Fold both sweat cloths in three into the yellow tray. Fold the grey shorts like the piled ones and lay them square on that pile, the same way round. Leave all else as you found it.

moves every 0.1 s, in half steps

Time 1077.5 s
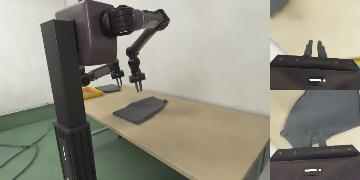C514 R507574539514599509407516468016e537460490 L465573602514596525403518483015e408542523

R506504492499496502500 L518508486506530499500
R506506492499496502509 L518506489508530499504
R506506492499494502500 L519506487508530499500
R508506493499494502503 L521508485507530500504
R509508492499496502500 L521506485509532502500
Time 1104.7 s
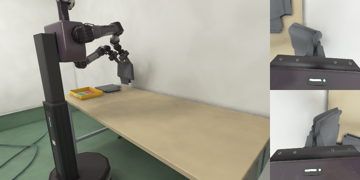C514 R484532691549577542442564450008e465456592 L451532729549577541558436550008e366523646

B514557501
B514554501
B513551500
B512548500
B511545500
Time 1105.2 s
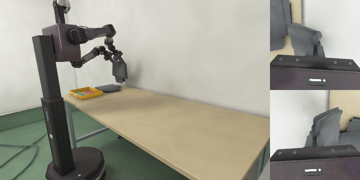C514 R467532714549577542442564450008e447456616 L435532752549577542558436550008e349523670

B510541501
B509537500
B508533500
B507529500
B506524501
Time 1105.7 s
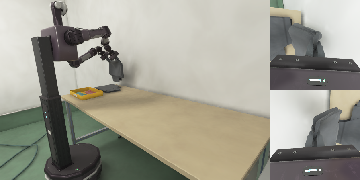C514 R453532733549576542442564450008e435456633 L421532771549577542558436550008e336523687

B505518500
B504513500
B502509500
hold
hold
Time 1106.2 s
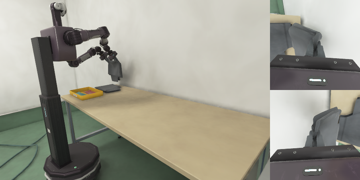C514 R450532738549577542442564450008e431456639 L417532776549577542558436550008e332523692

hold
hold
hold
hold
hold
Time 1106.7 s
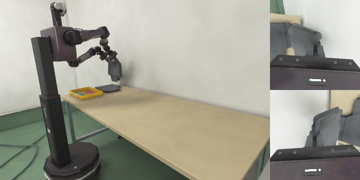C514 R450532738549577542442564450008e431456639 L417532776549577542558436550008e333523692

hold
hold
hold
hold
hold
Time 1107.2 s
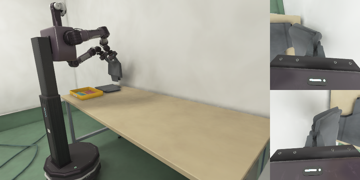C514 R450532738549577542442564450008e431456639 L417532776549577542558436550008e333523692

hold
R498498496
hold
hold
hold
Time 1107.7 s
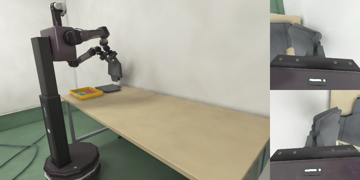C514 R450532738549576542442564450008e431456639 L417532776549577542558436550008e333523692

hold
hold
hold
hold
hold
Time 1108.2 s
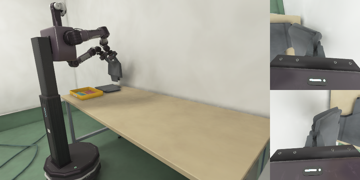C514 R449532738549577542442564450008e431456639 L417532776549577542558436550008e332523692

hold
R508498496 L507498498
R516500499 L514498501
R522502501 L520500503
R522504501 L520502503
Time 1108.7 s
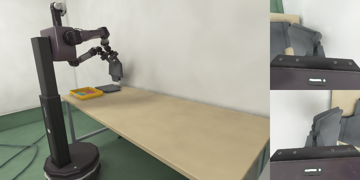C514 R453533739549577542442564450008e431457639 L421533777549577542558436550008e333522694

R522504501 L520504503
R522504501 L520504503
R522506501 L520506503500502500500
R520508500 L520506503
R519510501 L520510503
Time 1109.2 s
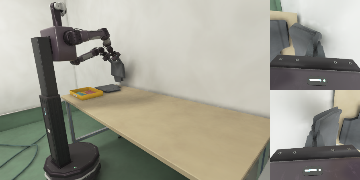C514 R459535740549577542442564450008e431459639 L427535778549577541559436550008e336518696

R519512501500502500500 L519512504
R516514502 L516512505
R516516502 L514514505
R514520501 L512518504
R512524501 L512524501
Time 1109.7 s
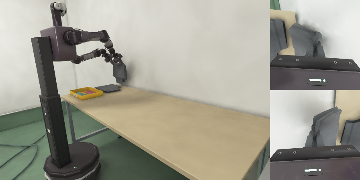C514 R464541742549577541441564451008e429463641 L432541780549577541559436550008e338515698

R508526499 L507524500503500500500
R505524496 L503522500
R496524492 L496524495
R491522488 L491522488
R487522483 L486522485
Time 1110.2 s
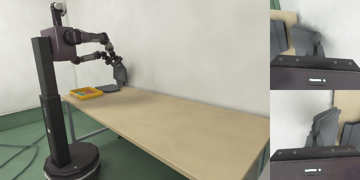C514 R464548742549577541441564451008e428468642 L432548780549577542559436549008e336516698

R486522482 L485522484
R484522481 L483520483
R481522479 L481520481
R478520476e498508499 L477522478
R476520475e501506498 L475520477
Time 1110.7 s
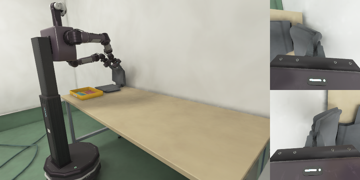C514 R459554738549577541441564451008e431470640 L427554776549577542559436549008e331522695

R473518475e503504500 L472518477
R473518473 L473518475
R475518474 L473518475
R478516476 L475516477
R477518478 L478516479
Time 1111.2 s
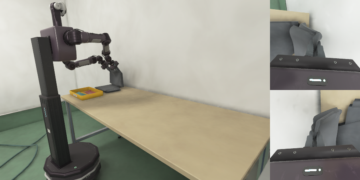C514 R452560732549577541441564451008e433470638 L419561770549577542559436549008e324529689

R478518479 L480516480
R481516479 L480516480e490512483
R483514480 L481516481
R484514481 L483514483
R483514483 L482512484
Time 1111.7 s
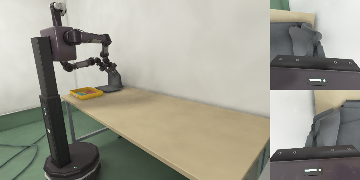C514 R446565727549577541441564451008e434472637 L414565766549577542559436549008e319533685

R485512484 L483512485
R486512485 L485512487
R486510485 L485510487
R488508486 L487508488
R489508487 L488508489
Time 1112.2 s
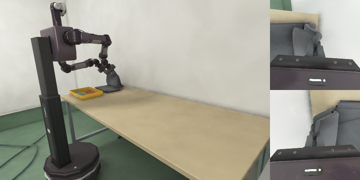C514 R443569724549577541441564451008e435474637 L411569763549577541559436549008e315536682

R491508488 L490506490
hold
R498498496 L498500496
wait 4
R501498496
hold
hold
hold
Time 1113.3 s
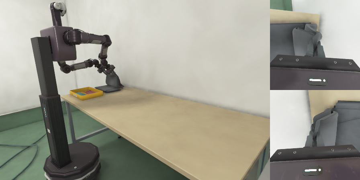C514 R442570723549577541441564451008e435474637 L410570762549577541559436549008e314536681

R496500492 L495500494
R489504487 L490504490
R486506485 L487506488
R486508485 L485506487
R486510485 L483510485
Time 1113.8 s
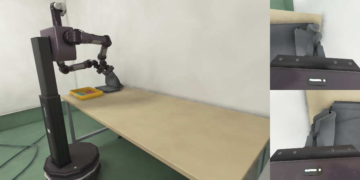C514 R439572721549577541441564451008e435475636 L407572759549577542559436549008e311538679

R486510485 L485510487
R485512484e494504505 L485512484
R484512481 L483512483
R481512481 L480514483
R481514481 L480514483
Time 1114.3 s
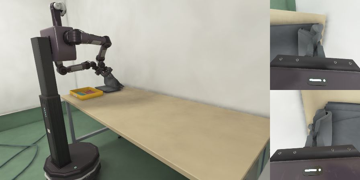C514 R434576717549577541441564451008e434477637 L402576755549577541559436549008e306540675

R481516481 L481516481
R483516480 L481514481
R481518479 L480516480
R481518479 L480518480
R480518480 L479518482
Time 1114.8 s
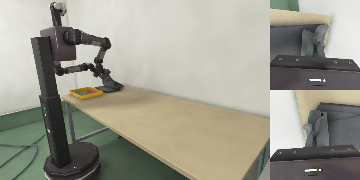C514 R429581712549577541441564451008e434480637 L397581751549577541559436549008e300541672

R481518481 L479518482e489504485
R481518481 L480518483
R481520479 L481520481
R481520479e486516505 L481520481
R481520481e488512506 L480518483
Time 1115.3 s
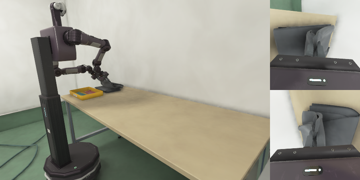C514 R424587708549577541441564451008e432484637 L392587747549577541559436549008e295542667

R481520481 L480518483
R481518481 L480518483
R483518483 L483520483
R486520482 L485520484
R487518483 L482520484
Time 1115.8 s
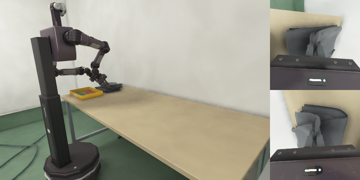C514 R419593704549577541441564451008e430489637 L387593743549576542559436549008e290542664

R486516485 L483516485
R485518484 L485516487
R486516485 L487516488
R489514487 L488514486
R489514487 L489514487
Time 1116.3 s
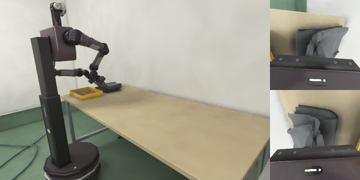C514 R415598701549577541441564451008e428492637 L383598740549576542558436549008e286542661

R491512488 L490512490
R493510490 L492510491
L495504494
hold
hold
R499500494501502498500 L498500496501502498500
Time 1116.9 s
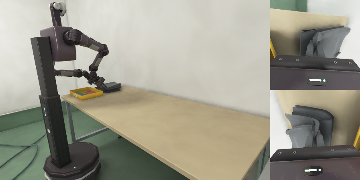C514 R414600700549577541441564451008e427494637 L382600739549576542558435549008e284541661

R498500493504502495500 L495500494502502497500e502500491
R496500492504500495500 L493500492504500495500
R494500491505500494500 L496500492506498495500
R494500491506500495500 L496500492506500495500
R496500492506500495500 L494500491506500495500
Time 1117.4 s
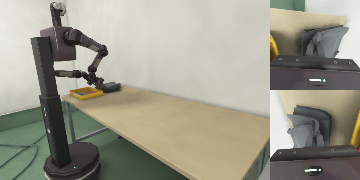C514 R413600699553572544444569454008e425496637 L381600737553572544556431546008e282541658

R496502492504500495500 L495500494504500495500
R498502493504500495510e489504505 L496500495502500497510
R501496496e494498505 L500498497
R504492498 L503494500501500498500
R504492501 L506490502
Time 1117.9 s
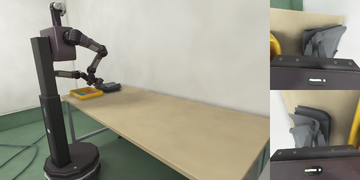C514 R413600698555569546447572455018e424497638 L380600737555570546553428545018e281541657

R506490502500502500508 L506490502502500501508
R506490502 L506490502
R506492502500500500500 L506490502500500500500
hold
hold
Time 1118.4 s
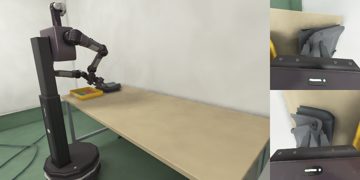C514 R414598699555570546446572455026e425496638 L382598738555570546554428545026e282541657

R493498492 L494498491
R488498486 L488498486
R483496483 L483496483
R481496481 L481496481
R480494480 L480494480
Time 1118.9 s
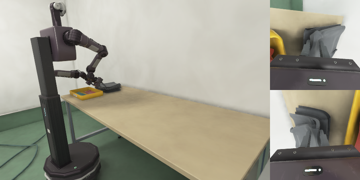C514 R410598696555570546446572455026e425498637 L378598735555570546554428545026e278540655

R480492480 L480492480
R480488480 L480488480
R480482480e498504499 L481482481
R483472483 L483470483
R485464487 L486464485
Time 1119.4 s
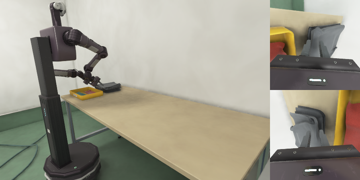C514 R405594692555570546446572455026e425500636 L373594730555570546554428545026e272538651

R494472491496500505500 L496472492496500505500
R502482497493500510496 L503482500493500510496
R508486503489500512500 L506486502489500512500
R506484505487500515494 L507486500487500515494
R506482502485500517500 L506482502485500517500
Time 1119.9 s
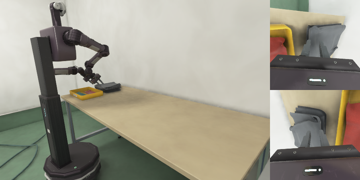C514 R405588692548578540440563450021e430496634 L373588730548578540560437550021e275539654

R507480500485500517497 L506478502484500518497
R504480501486500519500 L506478502484500518500e568518508
R506480502486500519500 L506480502484500518500e578516505
R506480502485500517500 L507480500487500518500e578512505
R506482502487500515497 L507482500488500516497e575508506
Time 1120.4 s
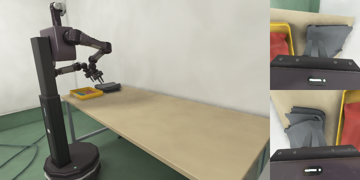C514 R407583693534590529431544443018e437490631 L375583732534590529569456557018e292543655

R504484501488500513500 L504484501488500513500e566504509
R504486498492500511500 L503486500490500510500e555500510
R501492498495500506500 L501490498495500506500e531500508
Le511500505
hold
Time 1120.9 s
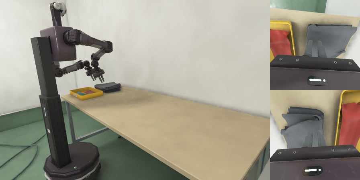C514 R408581693526594522428534440015e439488630 L376580732526594522572465560015e303543656

hold
R498490493501500498507 L496490495500500500507
R497480488501500498516 L493482492501500498516
R495474484502500497500e507482500 L490474490502500497500
R494470481502500497528e502470507 L488470489502500497528
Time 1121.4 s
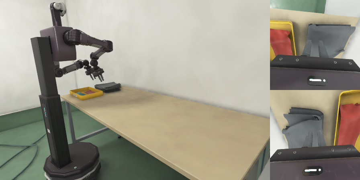C514 R407577692528593523429536440017e439486630 L374577731528593523572464560028e304543653

R493466480502500497500e500462510 L487466488504500498500
R493466480502500497524e500458510 L484466488504500498513
R491464478502500497500e500454510 L484464488504500495500
R493464480502500497500e498456509 L485464487
R496478485502500497500e498472506 L492476491501500498500
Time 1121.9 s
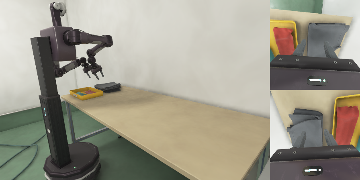C514 R405568687530592526430540441055e440474632 L370568728531592526570460559055e308543645

Re498490503 Le491500496
hold
Le483500500
R498498499
R496492495500500500514 L496494495501500498514
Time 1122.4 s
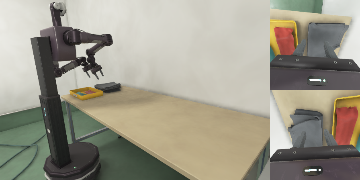C514 R405567686531591526430540441055e439473633 L370567728531592525570460559055e305542643

R495478486503500500500e498474503 L491478488504500498500e494500488
R494470481504500498500e495460506 L488470486504500498500e492498487
R495480486502500497500e494474505 L492480491e495500494
R498494493 Le495502504
R500498497500500500526 L500496500500500500513
